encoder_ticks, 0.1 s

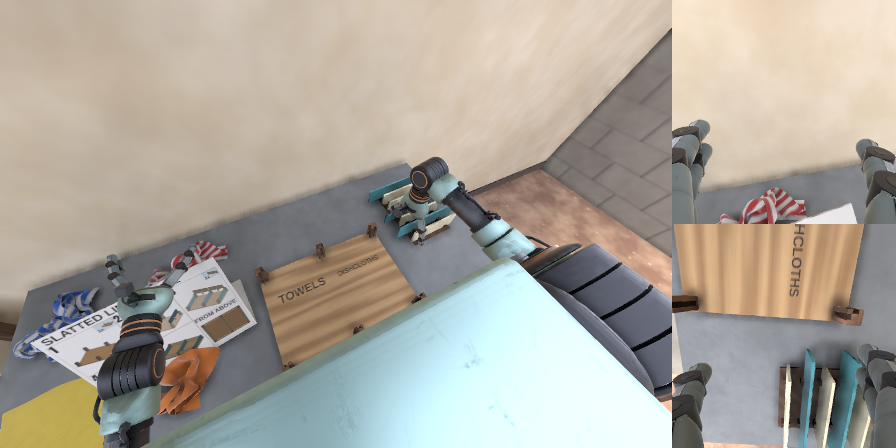R joints -1 46 105 46 -99 3, 410 -433 221, 0 0 -100, 99 12 0, 126, tips 0 -75 145, 12 74 147, -12 74 147. L joints -25 15 128 1 -15 92, 509 249 384, 99 -11 -5, -11 -98 -17, 126, tips 0 75 145, 12 -74 147, -12 -74 147. Torso joints 882. Base. Head -25 55. Camera 116 -32 853, 52 -24 -82, -42 -91 0
2036,2568,3237,2573,921,2086,126,0,-75,145,12,74,147,-12,74,147,1759,2215,3509,2061,1879,3100,126,0,75,145,12,-74,147,-12,-74,147,882,0,0,2048,1763,2673

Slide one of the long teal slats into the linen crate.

2037,2564,3243,2568,915,2089,126,0,-75,146,12,74,147,-12,74,147,1758,2227,3507,2042,1882,3132,126,0,75,145,12,-74,147,-12,-74,147,882,1,-29,2052,1765,2673
